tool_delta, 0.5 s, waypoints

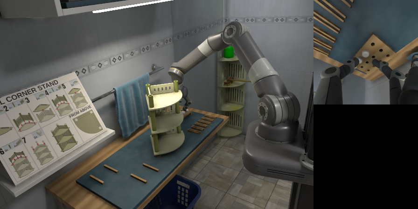R 78 698 1438, 1 97 26, -100 0 5, 37, tips 0 -31 176, 30 125 157, 0 29 178, -30 125 157. Base. Camera 802, -4 42 91, 100 9 0

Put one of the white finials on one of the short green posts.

R508500528500500500488t500504499i500498502m500494498r500498503 B500500500
